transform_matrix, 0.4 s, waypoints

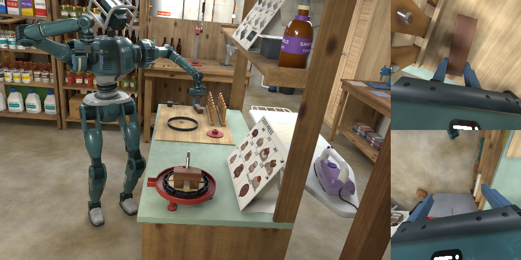R 372 -239 409, 0 0 -100, 26 97 0, 110. L 153 579 38, 21 -6 -98, -28 -96 0, 35. Base. Camera 1886 -666 798, -74 54 -41, 55 83 9
right matrix: -0.966 0.258 -0.002 0.372 0.258 0.966 -0.003 -0.239 0.001 -0.003 -1.000 0.409; gripper: 0.110
left matrix: 0.937 -0.282 0.207 0.153 -0.275 -0.959 -0.063 0.579 0.217 0.002 -0.976 0.038; gripper: 0.035
base: 0.000 0.000 0.000

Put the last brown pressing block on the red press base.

left matrix: 0.934 -0.290 0.207 0.155 -0.283 -0.957 -0.064 0.578 0.217 0.001 -0.976 0.080; gripper: 0.000
